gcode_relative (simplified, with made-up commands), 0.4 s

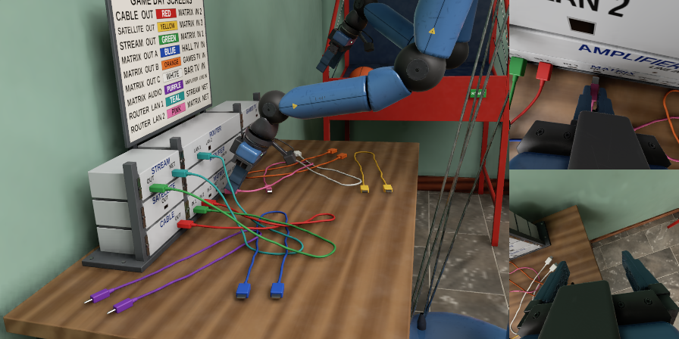R 482 -419 253, 57 -10 -82, -17 -99 0, 94. L 603 188 40, 51 0 -86, 0 -100 0, 14. Base. Camera 168 1279 446, 31 -90 -30, -95 -31 -6

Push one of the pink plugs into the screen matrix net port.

T2 G91 G1 X11.9 Y0.0 Z0.0 A-0.3 B-1.9 C0.1 S0.0
